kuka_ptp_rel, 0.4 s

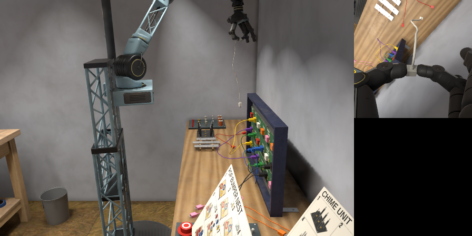R joints -43 33 -30 68 10 82 -11, 755 291 707, 5 -10 -99, 90 44 0, 14, tips 0 -22 157, 30 95 176, 0 16 160, -30 95 176. Torso joints 811. Base. Camera 187 -1568 753, 7 96 -28, 100 -9 -5

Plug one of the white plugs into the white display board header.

GRIP(0.0)
